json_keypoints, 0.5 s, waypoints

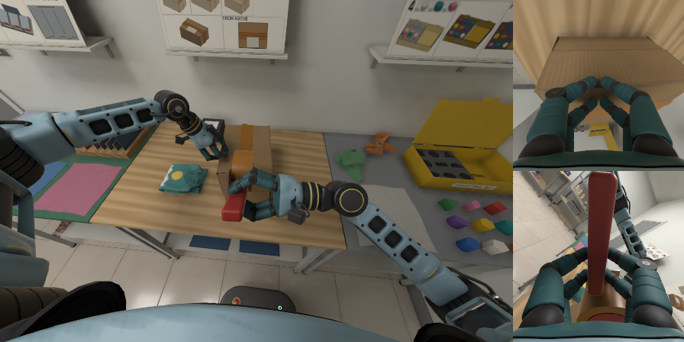R 309 68 327, -5 100 -2, 55 4 83, 15, tips 19 -16 130, 19 15 131, -19 12 130, -19 -19 131. L 540 176 202, 17 -38 -91, 98 14 13, 4, tips 18 10 131, 19 -10 131, -19 -9 131, -19 10 131. Base. Head 6 52. Camera 126 8 641, 62 6 -78, 10 -99 0
{"right": {"points": [315.3, -51.5, 328.6, 299.3, 67.5, 312.0, 318.6, 69.0, 341.3], "thumb": [19.1, -16.3, 130.3], "index": [18.6, 15.1, 130.7], "middle": [-18.6, 12.4, 129.6], "ring": [-18.6, -18.9, 131.1]}, "left": {"points": [519.0, 221.9, 311.4, 551.5, 178.0, 203.9, 528.3, 174.7, 200.8], "thumb": [18.4, 10.0, 130.9], "index": [18.6, -9.8, 131.1], "middle": [-18.6, -9.1, 130.7], "ring": [-18.6, 9.9, 131.1]}, "base": [0.0, 0.0, 0.000], "head": [0.100, 0.900]}

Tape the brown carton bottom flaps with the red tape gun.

{"right": {"points": [320.7, -50.8, 328.4, 309.2, 68.6, 317.9, 319.9, 69.4, 335.0], "thumb": [19.2, 7.9, 118.6], "index": [18.6, -21.9, 106.7], "middle": [-18.6, -20.2, 109.0], "ring": [-18.6, 21.9, 105.0]}, "left": {"points": [519.6, 221.3, 307.6, 552.1, 178.3, 199.8, 528.6, 174.9, 196.7], "thumb": [18.3, 10.1, 130.9], "index": [18.6, -10.1, 131.2], "middle": [-18.6, -15.8, 133.2], "ring": [-18.6, 10.0, 131.5]}, "base": [0.0, 0.1, -0.001]}
